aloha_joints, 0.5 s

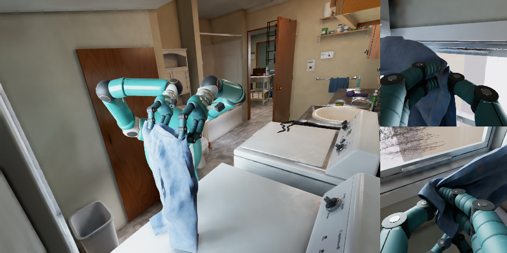R joints 146 45 -101 96 -105 99 113, 531 -127 420, 76 -51 -40, -22 38 -90, 0, tips 0 -10 146, 12 1 147, -12 3 148. L joints 120 45 -75 68 -78 43 3, 646 -56 418, 62 -65 -43, 21 -39 90, 0, tips 0 3 145, 12 -11 146, -12 -9 145. Torso joints 482. Base. Camera 1078 -143 598, -91 23 -34, 28 95 -11
[2.087, 0.778, -1.305, 1.191, -1.357, 0.747, 0.054, 0.00, 0.000, 0.003, 0.145, 0.012, -0.011, 0.146, -0.012, -0.009, 0.145, 2.556, 0.790, -1.763, 1.675, -1.839, 1.731, 1.977, 0.00, 0.000, -0.010, 0.146, 0.012, 0.001, 0.147, -0.012, 0.003, 0.148, 0.482, 0.000, 0.000, 0.000]

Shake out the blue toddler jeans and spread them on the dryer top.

[2.151, 0.665, -1.327, 1.041, -1.437, 0.676, 0.137, 0.00, 0.000, -0.022, 0.129, 0.012, 0.008, 0.137, -0.012, 0.008, 0.137, 2.595, 0.851, -1.817, 1.648, -1.933, 1.670, 1.844, 0.00, 0.000, 0.017, 0.130, 0.012, -0.020, 0.135, -0.012, -0.020, 0.135, 0.482, 0.000, 0.000, 0.000]
